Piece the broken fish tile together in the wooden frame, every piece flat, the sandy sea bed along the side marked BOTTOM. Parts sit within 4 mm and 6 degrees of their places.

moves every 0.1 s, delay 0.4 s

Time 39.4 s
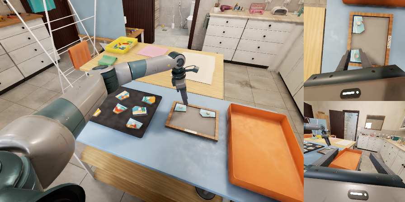C542 R630593248508507599600503491128e570627128 L542644406533594498493500400038e446580365 E526543

L420499532500483499500
L420499532500483499500
L419499532500483499500
L420499532500483499500
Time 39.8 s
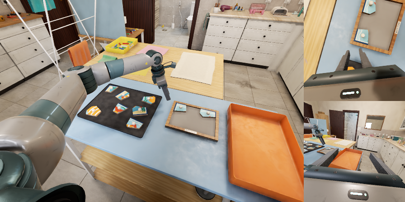C542 R631593248508507599600503491128e570627128 L517644417534594504511500401038e426580363 E526543

L420499532501483499500
L420500532501483499500
L420499532501483499500
L419499532501482499500
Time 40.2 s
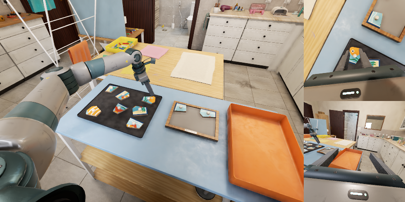C542 R631593248508507599600503491128e570627128 L492644427534593510530500404038e410579359 E526543

L419499532501482499500
L419499532501482499500
L420499531501483499500
L424502530501484500500
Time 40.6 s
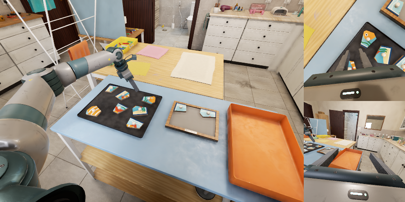C542 R631593248508507599600503491128e570627128 L467644438533593517547500412038e399577355 E526543

L431507527501485500500
L446513521501487500500
L464518513501491500500
L481517507
